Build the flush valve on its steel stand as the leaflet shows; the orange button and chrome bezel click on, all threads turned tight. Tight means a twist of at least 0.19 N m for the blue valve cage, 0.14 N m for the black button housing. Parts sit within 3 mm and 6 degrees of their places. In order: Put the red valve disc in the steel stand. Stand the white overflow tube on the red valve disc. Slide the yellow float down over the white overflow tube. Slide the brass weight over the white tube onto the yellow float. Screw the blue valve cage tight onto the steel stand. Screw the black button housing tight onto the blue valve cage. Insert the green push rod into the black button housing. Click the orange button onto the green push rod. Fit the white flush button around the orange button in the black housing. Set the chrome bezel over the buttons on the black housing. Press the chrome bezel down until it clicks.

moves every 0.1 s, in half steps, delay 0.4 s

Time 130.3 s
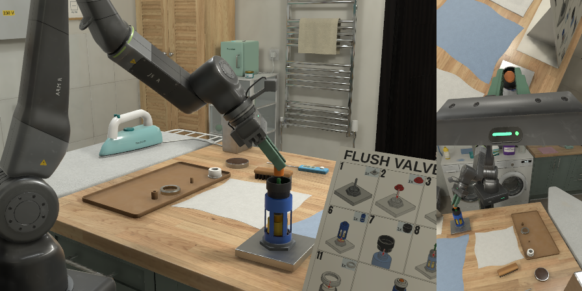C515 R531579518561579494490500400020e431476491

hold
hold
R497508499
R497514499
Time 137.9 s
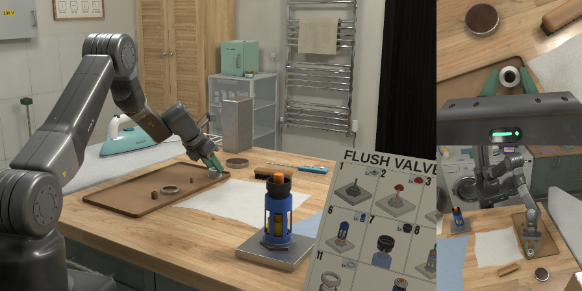C515 R495620650547580537562500422039e433520560

R525450408500518500500
R527456403500518500500
R527456401498518501500
R528456400498518501500
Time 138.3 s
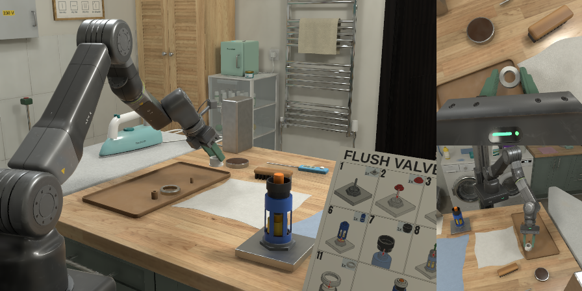C515 R497606641549580535558500419039e432508551

R527458401500518500500
R527458401500518500500
R525456402500518500500
R526456404500518500500
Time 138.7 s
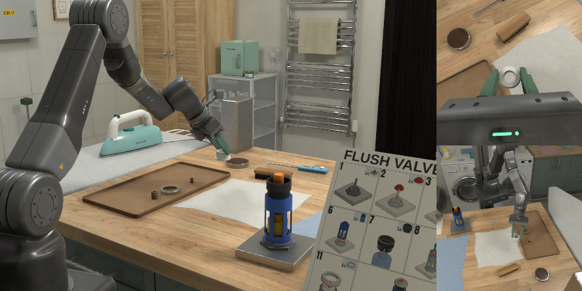C515 R503597621553580528547500412039e433497538

R527456403500518500500
R527458401498518501500
R525458402497518499500
R525458402499518498500
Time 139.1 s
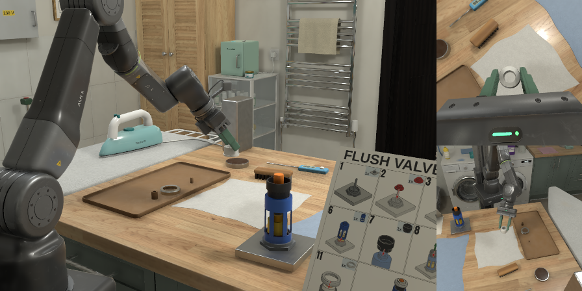C515 R509588600556580522535501406039e432488525

R527458401500518500500
R526462400500518500500
R525468398500516500500
R525474398500516500500
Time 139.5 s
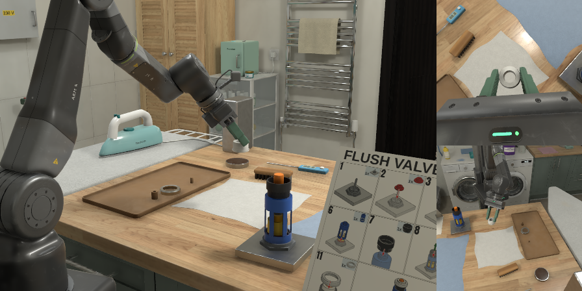C515 R515579580558580514523500403039e430481512

R527478397498516501500
R527484397497516499500
R526490395499516498500
R527494397499516498500
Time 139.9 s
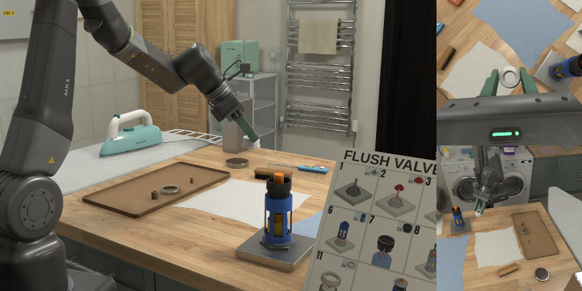C515 R520572558559580507511501401039e428477500

R524498400500514500500
R522504415500512500500
R516510431500510500500
R511516457
